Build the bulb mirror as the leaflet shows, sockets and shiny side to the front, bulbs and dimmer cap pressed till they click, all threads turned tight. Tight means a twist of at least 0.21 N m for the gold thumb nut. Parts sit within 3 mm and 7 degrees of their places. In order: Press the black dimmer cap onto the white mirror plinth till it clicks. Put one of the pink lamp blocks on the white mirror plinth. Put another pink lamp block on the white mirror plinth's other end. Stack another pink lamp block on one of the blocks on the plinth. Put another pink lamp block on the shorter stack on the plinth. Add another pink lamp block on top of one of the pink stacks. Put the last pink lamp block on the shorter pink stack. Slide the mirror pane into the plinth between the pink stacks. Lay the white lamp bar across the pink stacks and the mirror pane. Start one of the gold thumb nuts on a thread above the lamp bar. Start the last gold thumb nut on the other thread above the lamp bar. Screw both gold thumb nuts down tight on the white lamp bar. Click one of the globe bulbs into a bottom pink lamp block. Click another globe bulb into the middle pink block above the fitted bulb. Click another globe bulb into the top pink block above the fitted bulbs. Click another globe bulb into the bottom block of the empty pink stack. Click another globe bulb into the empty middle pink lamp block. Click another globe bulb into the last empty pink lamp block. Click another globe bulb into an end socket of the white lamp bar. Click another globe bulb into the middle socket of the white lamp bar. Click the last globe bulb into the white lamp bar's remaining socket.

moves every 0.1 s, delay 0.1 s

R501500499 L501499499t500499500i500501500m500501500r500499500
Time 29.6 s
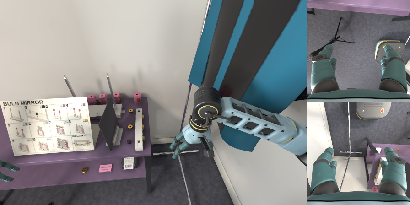C540 R532610314500600500401500488112t519434631i519566631m481566631r481434631e602573288 L350630301500600500599500512112t519566631i519434631m481434631r481566631e372573228 E492541

L504490499500497500500t500488500i500512500m500512500r500488500
L508477499500493501500t500488500i500512500m500512500r500488500
L514459499499488502500t500489500i500511500m500511500r500489500
L520445498499483502500t500489500i500511500m500511500r500489500
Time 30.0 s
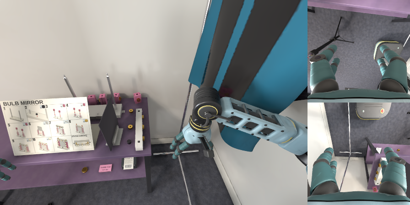C540 R532610314500600500401500488112t519434631i519566631m481566631r481434631e602573288 L351625301499600500599501517095t519555631i519444631m481444631r481556631e372572227 E492541

L527436498498478502500t500489500i500511500m500511500r500489500
L535434498498475503500t500489500i500511500m500511500r500489500e495471503
L543439498498471503500t500489500i500511500m500511500r500489500e496476507
L550446498498468504500t500489500i500511500m500511500r500489500e498486511
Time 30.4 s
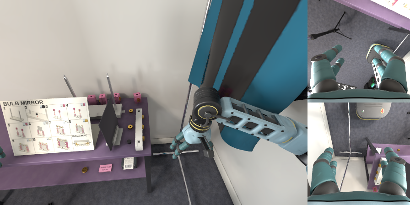C540 R532610314500600500401500488112t519434631i519566631m481566631r481434631e602573288 L360604301496600498591505542070t519542631i519456631m481456631r481544631e370564227 E492541

L555457497499467504500t500489500i500511500m500511500r500489500e500499517
L559468498499468504500t500495500i500511500m500511500r500489500e501501522
L562479499499468504500t500495500i500505500m500505500r500495500e500496522
L566488499500467505500t500499499e501489526
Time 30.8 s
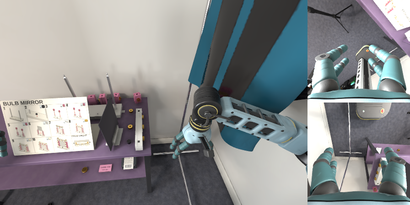C540 R532610314500600500401500488112t519434631i519566631m481566631r481434631e602573288 L379590301492600495568510573046t519531632i519468632m481468632r481532632e369560232 E492541

L570493499500466505500t500492498i500510498m500510498r500490498e502487530
L572497498500466506500t500499500i500503500m500503500r500497500e505487536
L572498498501466506500t500494499i500511498m500511498r500489498e508487543
L572499499501465506500t500502501i500498500m500498500r500502500e512487548
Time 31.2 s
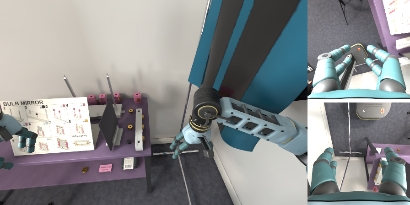C540 R532610314500600500401500488112t519434631i519566631m481566631r481434631e602573288 L402588300487599491533513593036t519527631i519474631m481474631r481526631e370557241 E492541

Re501501500 L573499499502465506500e518484551
L573499499502466507500e524477554
L573499498503466507500e530470553
L573499498503466507500e537464552
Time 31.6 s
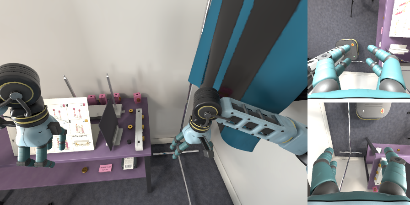C540 R532610314500600500401500488112t519434631i519566631m481566631r481434631e602573288 L427588299483598488492511599039t519528631i519473631m481473631r481527631e376551258 E492541

L570499498503467507500e543458547
L566500499503469507500e548455541
L558500499503472507500e545464533
L546500499503478505500e539476525
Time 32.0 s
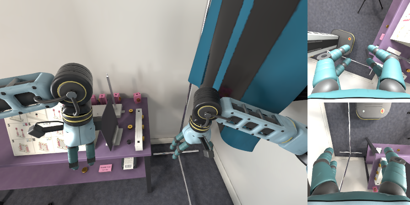C540 R532610314500600500401500488112t519434631i519566631m481566631r481434631e602573287 L450588298479597484455505589039t519528631i519472631m481472631r481528631e390538274 E492541

L532500498502484503500e527488517
Le515495509
L506500499
hold
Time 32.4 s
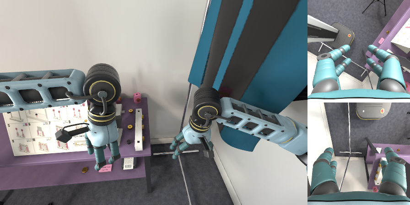C540 R532610314500600500401500488112t519434631i519566631m481566631r481434631e601573287 L461588298478596483440501580039t519528631i519472631m481472631r481528631e401532281 E492541

L500499499501500500500
hold
hold
hold
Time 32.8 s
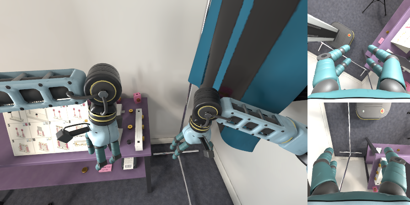C540 R532610314500600500401500488112t519434631i519566631m481566631r481434631e602573287 L461588298478596483440500580039t519528631i519472631m481472631r481528631e401531281 E492541

L499500499
hold
L498500498
hold
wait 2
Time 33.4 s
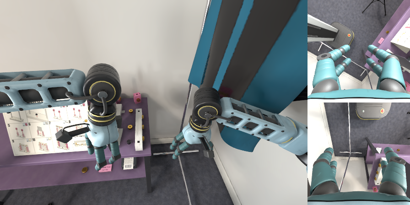C540 R532610314500600500401500488112t519434631i519566631m481566631r481434631e602573287 L461588298478596483440500580039t519528631i519472631m481472631r481528631e401531281 E492541

hold
B500502498
B500509492
B501521481
B502534470
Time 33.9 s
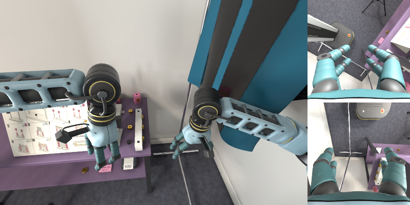C540 R532610314500600500401500488112t519434631i519566631m481566631r481434631e601573287 L460588298478596483440500580039t519528631i519472631m481472631r481528631e400531281 E492541

B503545460
B504553452
B505560446
B506564443
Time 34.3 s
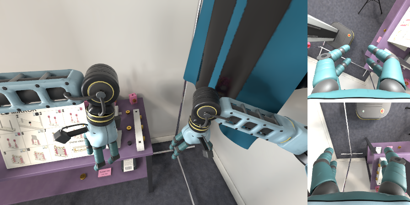C540 R532610314500600500401500488112t519434631i519566631m481566631r481434631e601573288 L460588298478596483440500580039t519528631i519472631m481472631r481528631e400532281 E492541

B506565441
B506564442
B505560446
B504554452
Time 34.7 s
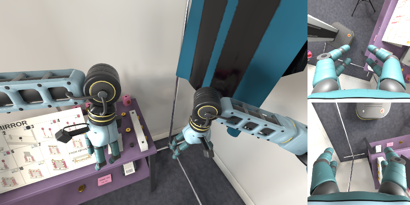C540 R532610314500600500401500488112t519434631i519566631m481566631r481434631e602573288 L461588298478596483440500580039t519528631i519472631m481472631r481528631e401531281 E492541

B503545460
B503534469
B502522480
B501510490
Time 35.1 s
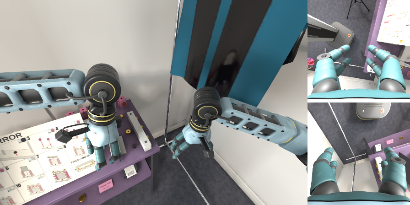C540 R533610314500600500401500488112t519434631i519566631m481566631r481434631e603573288 L461588298478596483440500580039t519528631i519472631m481472631r481528631e402531282 E492541

B505505491
B514509480
B526516464
B537523450
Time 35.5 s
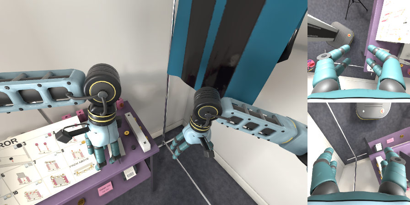C540 R532610314500600500401500488112t519434631i519566631m481566631r481434631e600573289 L460588298478596484440500580039t519528631i519472631m481472631r481528631e400532283 E492541

B546527440
B551530433
B553530431
B552530432
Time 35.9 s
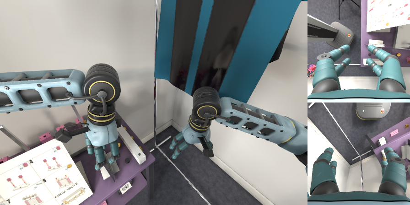C540 R532610314500600500401500488112t519434631i519566631m481566631r481434631e602573288 L461588298478596483440500580039t519528631i519472631m481472631r481528631e402532281 E492541

L502499497500500500500 B548527437
B541524445
L501499497 B531519458
B520512473
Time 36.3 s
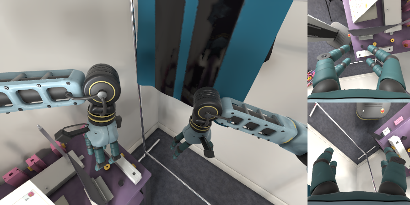C540 R533610313500600500401500488112t519434631i519566631m481566631r481434631e602572287 L461588298478596483440501580039t519528631i519472631m481472631r481528631e402531280 E492541

B508505488
hold
hold
hold
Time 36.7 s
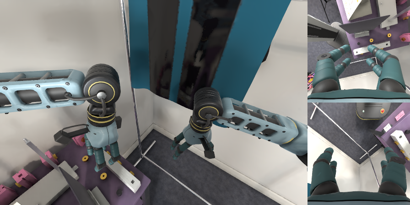C540 R532610313500600500401500488112t519434631i519566631m481566631r481434631e602572286 L461588297478596483440501580039t519528631i519472631m481472631r481528631e401531280 E492541

hold
hold
L499500500
hold
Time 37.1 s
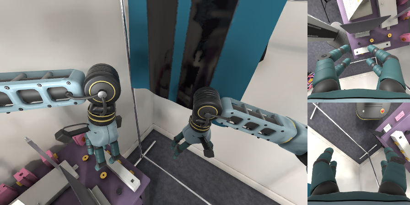C540 R532610314500600500401500488112t519434631i519566631m481566631r481434631e602573288 L461588298478596483440500580039t519528631i519472631m481472631r481528631e401532281 E492541

hold
E508502
E530506
E564514
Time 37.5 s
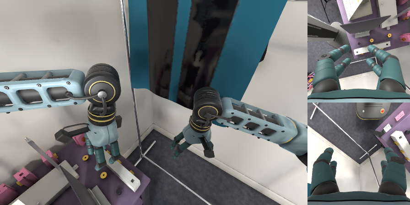C540 R532610314500600500401500488112t519434631i519566631m481566631r481434631e602573287 L461588298478596483440500580039t519528631i519472631m481472631r481528631e401531281 E492541

E598521
E624527
E636529
E631528
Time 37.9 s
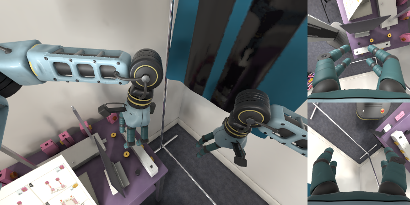C544 R558609298500600500402500522112t519434631i519566631m481566631r481434631e615571250 L485586307474596491470500595039t519528631i519472631m481472631r481528631e424530311 E511545

E611524
E578516
hold
hold
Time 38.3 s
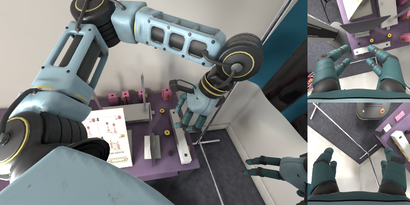C551 R583607262500600500425500566112t519434631i519566631m481566631r481434631e610569193 L523584304473596505519500598039t519528631i519472631m481472631r481528631e470528337 E540551

hold
hold
hold
hold
hold
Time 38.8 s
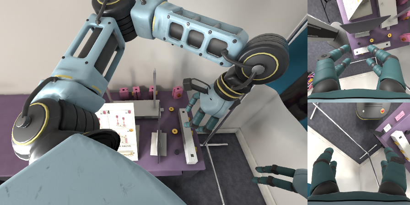C551 R584606256500600500429500570112t519434631i519566631m481566631r481434631e607569185 L528584303473596507525500597039t519528631i519472631m481472631r481528631e477528339 E544552

L495510500
L493523500
L493540500
L496552500
L498561500
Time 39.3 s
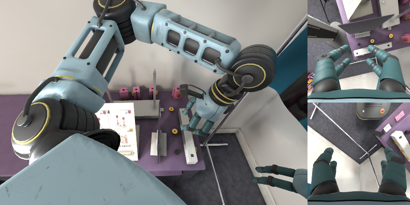C551 R584606256500600500429500570112t519434631i519566631m481566631r481434631e607569185 L527589303473596507525500597039t519528631i519472631m481472631r481528631e477531340 E544552

L499565500
L498566499
L498567499
L498567499501499499500
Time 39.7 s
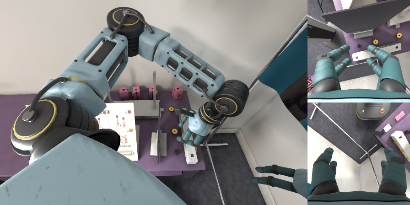C551 R584606256500600500429500570112t519434631i519566631m481566631r481434631e607569185 L526610303472596507525501597039t519528631i519472631m481472631r481528631e480541341 E544552

Re500500501 L499566499e513530496
L499561499e511528496
L499555500e510526495
L499544500500500498500e508521495
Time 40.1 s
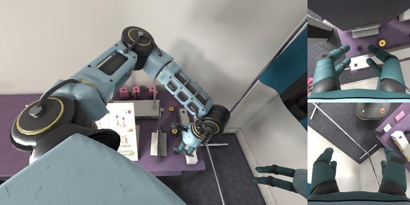C551 R584606256500600500429500570112t519434631i519566631m481566631r481434631e607569185 L526636303472596507525500597039t519528631i519472631m481472631r481528631e485552340 E544552

L499532500e505517496
L500518500
L499508499
hold
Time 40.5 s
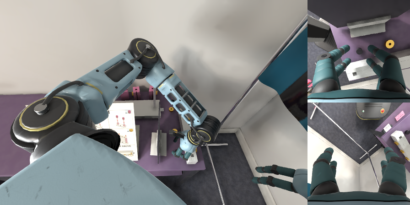C551 R584606256500600500429500570112t519434631i519566631m481566631r481434631e607569185 L526649303473596507525500597039t519528631i519472631m481472631r481528631e487558339 E544552

hold
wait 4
L500499500
hold
hold
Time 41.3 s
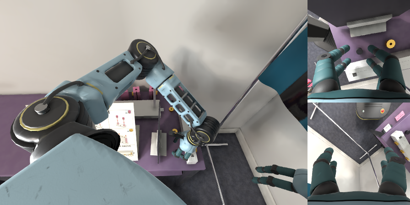C551 R584606256500600500429500570112t519434631i519566631m481566631r481434631e607569185 L526649303474596507525500597039t519528631i519472631m481472631r481528631e487559339 E544552

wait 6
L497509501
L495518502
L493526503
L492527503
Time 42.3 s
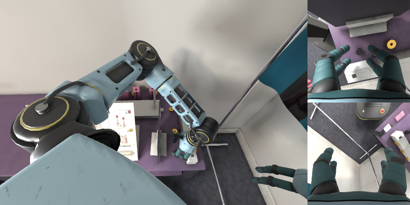C551 R584606256500600500429500570112t519434631i519566631m481566631r481434631e607569185 L525652303473596507524500597039t519528631i519472631m481472631r481528631e487560339 E544552

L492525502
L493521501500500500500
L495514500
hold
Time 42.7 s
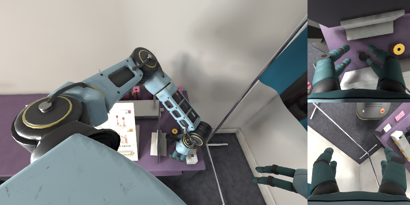C551 R584606256500600500429500570112t519434631i519566631m481566631r481434631e607569185 L523661304473596507524500597039t519528631i519472631m481472631r481528631e487565338 E544552

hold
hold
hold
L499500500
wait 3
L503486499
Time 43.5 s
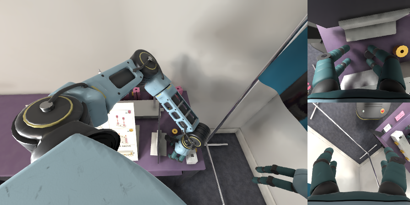C551 R584606256500600500429500570112t519434631i519566631m481566631r481434631e607569185 L523663304473596507524500597039t519528631i519472631m481472631r481528631e487566337 E544552

L506472498500501500500
L509456497499504500500
L509448497498509500500
L506440499495518500500e493466507
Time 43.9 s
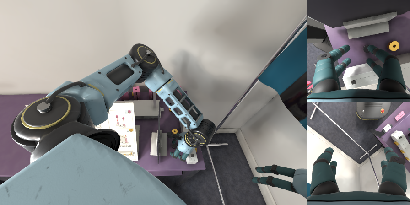C551 R584606256500600500429500570112t519434631i519566631m481566631r481434631e607569185 L525653304474596507527500596039t519528631i519472631m481472631r481528631e487562338 E544552

L503436500493526499500e488463508
L500434501491532499500e484461507
L499433501491534499500e481465506
L499433501491535500500
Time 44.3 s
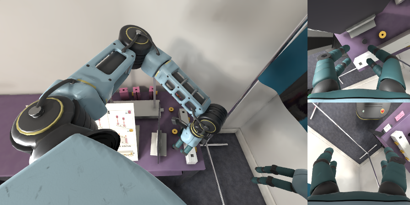C551 R584607256500600500429500570112t519434631i519566631m481566631r481434631e607569185 L526634304477597507550506586039t519528631i519472631m481472631r481528631e483550341 E544552

L499433501491535500500
L499433501492535500500
L499435502492535499500
L500446508493535499500
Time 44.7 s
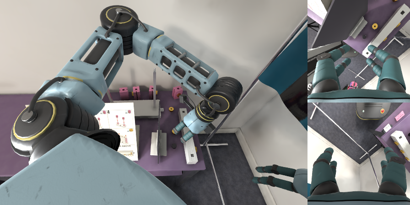C551 R584606256500600500429500570112t519434631i519566631m481566631r481434631e607569185 L527608304481598505583514553039t519528631i519472631m481472631r481528631e476539342 E544552

L501461514493535499500
L502487516493535499500
L502509514493535499500
L501527509494535498500e494514504
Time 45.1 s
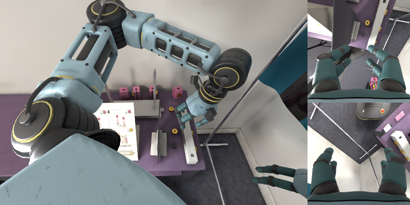C551 R584606256500600500429500570112t519434631i519566631m481566631r481434631e607569186 L528596308484599504598515513039t519528631i519472631m481472631r481528631e470535343 E544552

L500535504495535498500
L499538501495535497500
L498539499495534497500
L498539500495534497500
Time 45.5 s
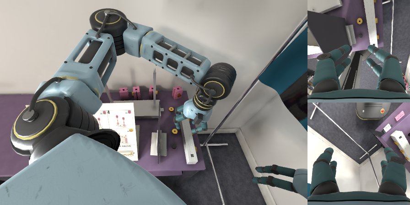C551 R584606256500600500429500570112t519434631i519566631m481566631r481434631e607569185 L528609310488599503595513471039t519528631i519472631m481472631r481528631e469541344 E544552

L498539500496535497500
L499539500496535497500
L499539500497535497500
L499539500497535497500e501514500
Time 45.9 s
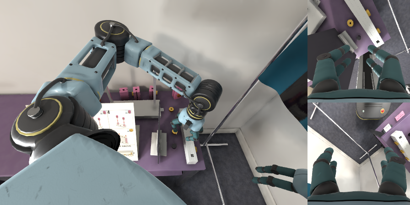C551 R584606256500600500429500570112t519434631i519566631m481566631r481434631e607569185 L528623310492600502575508434039t519528631i519472631m481472631r481528631e468548345 E544552

L499539500497535496500
L499538500497535496500
L499538500498534496500
L498536500499533496500
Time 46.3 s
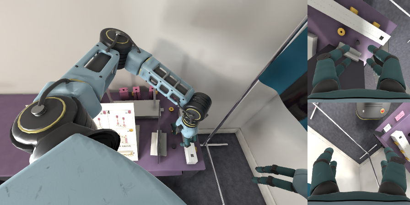C551 R584606256500600500429500570112t519434631i519566631m481566631r481434631e607569185 L528637310496600501541502409039t519528631i519472631m481472631r481528631e468553345 E544552

L498534500499530497500
L499527500499525497500
L499520500499519498500
L499511500
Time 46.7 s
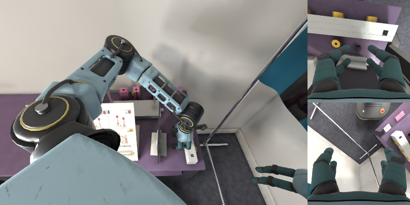C551 R584606256500600500429500570112t519434631i519566631m481566631r481434631e607569185 L528648311499600500508500400039t519528631i519472631m481472631r481528631e469558344 E544552

L499505499500505499500
hold
hold
hold
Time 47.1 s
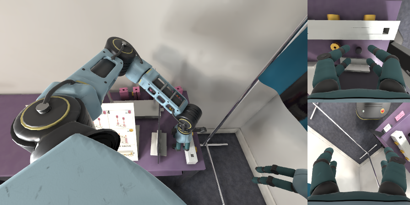C551 R584606256500600500429500570112t519434631i519566631m481566631r481434631e607569185 L528650311500600500501500400039t519528631i519472631m481472631r481528631e469559344 E544552

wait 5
L500509500
L500519500
L500526500
L500527500
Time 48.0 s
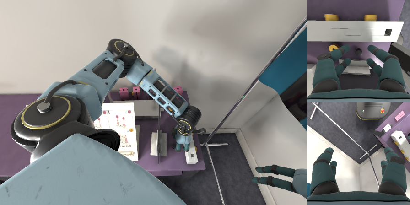C551 R584606256500600500429500570112t519434631i519566631m481566631r481434631e607569185 L528654311500600500501500400039t519528631i519472631m481472631r481528631e470561344 E544552

L500526500
L499523500e508510496
L499515500
hold
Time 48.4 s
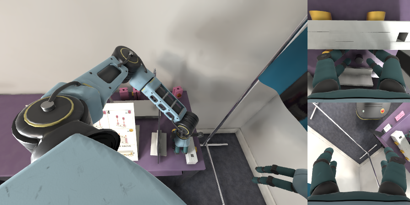C551 R584607256500600500429500570112t519434631i519566631m481566631r481434631e607569185 L528663311500600500501500400039t519528631i519472631m481472631r481528631e473566342 E544552

hold
hold
Lt500494500i500505500m500505500r500495500
Lt500488500i500511500m500511500r500489500
Lt500487499i500511500m500511500r500489500
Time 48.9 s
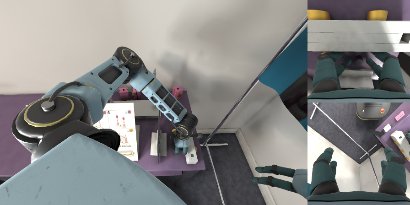C551 R584607256500600500429500570112t519434631i519566631m481566631r481434631e607569185 L529664311500600500501500400034t519525631i519474631m481474631r481526631e473566342 E544552

Lt500494499i500512500m500511500r500488500
Lt500495500i500505500m500505500r500495500
Li500504500m500499500r500501500
L499500499t500498500i500502499m500505498r500495498
